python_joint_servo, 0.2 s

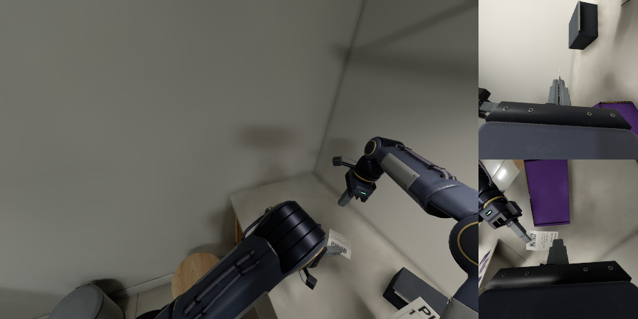R joints -7 40 0 59 -10 82 -80, 584 -171 276, 0 17 -99, 100 -2 0, 0. L joints -52 69 -33 111 -30 -75 -69, 474 -177 154, 46 -88 -14, -7 13 -99, 0. Torso joints 529. Base. Camera 57 27 760, 78 27 -57, 33 -95 0
right.servo_j([-0.127, 0.701, 0.005, 1.036, -0.182, 1.427, -1.389])
right.gripper.move(0.000)
left.servo_j([-0.913, 1.212, -0.577, 1.932, -0.526, -1.302, -1.205])
left.gripper.move(0.000)
torso.move(0.529)
base.move(0.000, 0.000, 0.000)

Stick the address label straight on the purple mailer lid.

left.servo_j([-0.854, 1.193, -0.608, 1.991, -0.521, -1.351, -1.226])
